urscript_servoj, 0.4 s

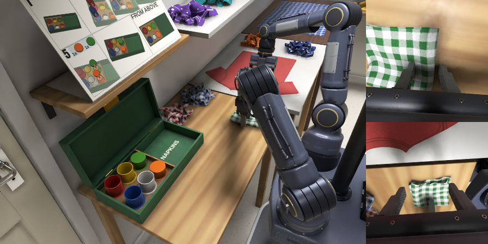R joints 5 9 -24 96 3 75 -120, 376 -360 108, 0 34 -94, -100 0 0, 80. L joints -42 53 13 84 -24 60 67, 369 -172 23, 0 -7 -100, -1 100 -7, 44. Torso joints 331. Base. Camera 93 744 802, 42 -65 -64, -87 -49 -8
servoj([0.0941, 0.1553, -0.4124, 1.6825, 0.0588, 1.3154, -2.0907]) # right
rq_move(70) # right
servoj([-0.7359, 0.9204, 0.2338, 1.4626, -0.4228, 1.0385, 1.1742]) # left
rq_move(152) # left
set_torso([0.331])
set_base([0.000, 0.000, 0.0000])

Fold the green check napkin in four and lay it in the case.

servoj([-0.7344, 0.9285, 0.2306, 1.4666, -0.4258, 1.0260, 1.1749]) # left
